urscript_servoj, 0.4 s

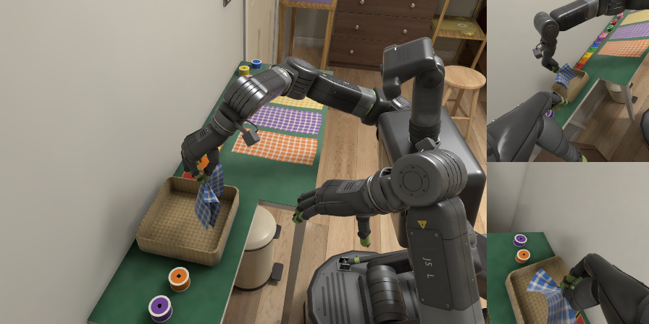R joints 126 -1 -81 64 78 -80 44, 603 121 1019, 5 -1 -100, 92 39 4, 0, tips 15 39 122, 21 49 125, 3 46 125, -12 47 122, -27 49 109. L joints 128 75 -48 120 119 -106 28, 321 287 1083, 0 0 -100, -86 52 0, 96, tips 15 12 123, 21 -106 124, 4 -106 125, -13 -107 122, -28 -104 102. Torso joints 133. Base. Camera 446 702 1598, 7 -74 -67, -100 -9 -1
servoj([2.1932, -0.0167, -1.4079, 1.1229, 1.3531, -1.3902, 0.7684]) # right
rq_move(255) # right
set_thumb([0.015, 0.039, 0.122]) # right
set_index([0.021, 0.049, 0.125]) # right
set_middle([0.003, 0.046, 0.125]) # right
set_ring([-0.012, 0.047, 0.122]) # right
set_little([-0.027, 0.049, 0.109]) # right
servoj([2.2390, 1.3034, -0.8387, 2.0988, 2.0685, -1.8421, 0.4923]) # left
rq_move(0) # left
set_thumb([0.015, 0.012, 0.123]) # left
set_index([0.021, -0.106, 0.124]) # left
set_middle([0.004, -0.106, 0.125]) # left
set_ring([-0.013, -0.107, 0.122]) # left
set_little([-0.028, -0.104, 0.102]) # left
set_torso([0.133])
set_base([0.000, 0.000, 0.0000])

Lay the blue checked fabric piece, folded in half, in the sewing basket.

servoj([2.1212, 0.0004, -1.4409, 1.1979, 1.2872, -1.3420, 0.8332]) # right
set_thumb([0.021, 0.078, 0.099]) # right
set_index([0.018, 0.024, 0.112]) # right
set_middle([0.005, 0.035, 0.117]) # right
set_little([-0.027, 0.050, 0.109]) # right
servoj([2.2382, 1.3043, -0.8386, 2.0995, 2.0690, -1.8413, 0.4921]) # left
set_base([0.000, 0.000, 0.0001])
